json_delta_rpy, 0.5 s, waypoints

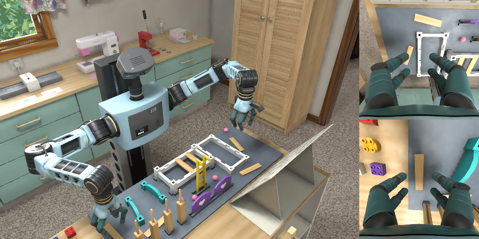R 439 -401 77, -1 -1 -100, -9 100 -1, 49, tips 19 -32 131, 19 33 131, -19 33 131, -19 -33 131. L 485 256 201, 0 0 -100, 0 -100 0, 39, tips 19 28 131, 19 -27 131, -19 -27 131, -19 27 131. Base. Camera 1069 -591 923, -63 53 -57, 66 75 -4

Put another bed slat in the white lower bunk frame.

{"right": {"position": {"x": 1.6, "y": 0.7, "z": -50.3}, "rotation": {"roll": 0.3, "pitch": -0.2, "yaw": -0.5}, "grip": 0.27, "thumb": {"thumb_x": 0.0, "thumb_y": 10.0, "thumb_z": 0.0}, "index": {"index_x": 0.0, "index_y": -9.6, "index_z": 0.1}, "middle": {"middle_x": 0.0, "middle_y": -9.6, "middle_z": 0.1}, "ring": {"ring_x": 0.0, "ring_y": 10.8, "ring_z": 0.1}}, "left": {"position": {"x": 0.0, "y": 0.1, "z": -0.1}, "thumb": {"thumb_x": 0.0, "thumb_y": -0.2, "thumb_z": -0.7}, "index": {"index_x": 0.0, "index_y": -0.8, "index_z": 0.2}, "middle": {"middle_x": 0.0, "middle_y": -0.8, "middle_z": 0.3}}, "base": {"forward": 0.2, "left": 0.0, "turn_left": 0.0}}
